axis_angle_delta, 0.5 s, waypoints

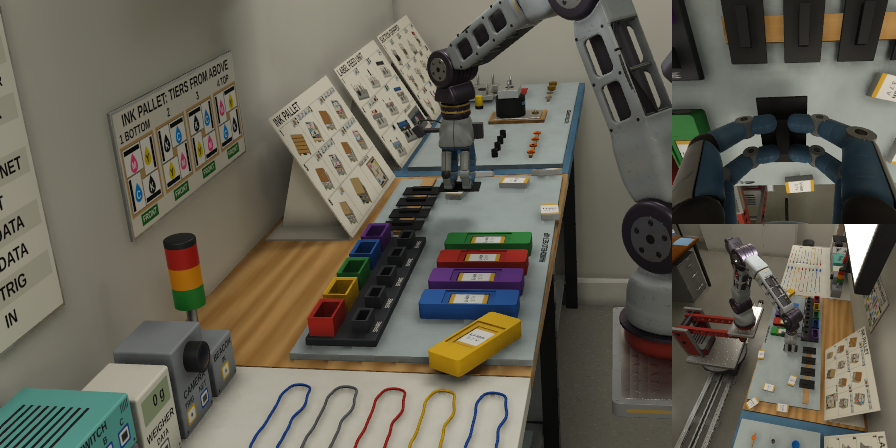R 718 -314 887, 0 0 -100, 0 -100 0, 10, tips 18 -14 130, 18 12 130, -18 12 130, -18 -13 130. Base. Camera 406 1586 1506, 28 -90 -33, -96 -26 -11

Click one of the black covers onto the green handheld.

position: -5.2 11.4 -1.0; rotation: 0.56 0.24 0.79 0.6; gripper: 0.0; thumb: 0.0 0.4 -0.2; index: 0.0 -0.6 -0.3; middle: 0.0 -0.8 -0.4; ring: 0.0 0.8 -0.3
